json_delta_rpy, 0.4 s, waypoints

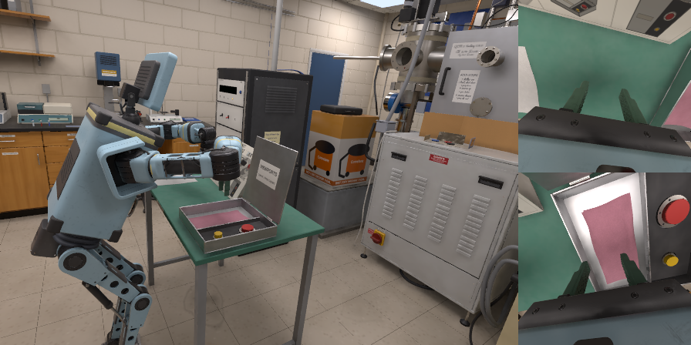R 443 -212 138, 0 1 -100, -10 -99 -1, 56. L 488 72 134, 1 1 -100, -14 -99 -1, 56. Base. Camera -150 -1299 625, 56 77 -30, 82 -56 8

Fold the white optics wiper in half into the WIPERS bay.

{"right": {"position": {"x": 0.2, "y": 0.2, "z": -0.1}}, "left": {"position": {"x": 0.2, "y": 0.1, "z": -0.2}}, "base": {"forward": 2.0, "left": 35.4, "turn_left": 14.1}}
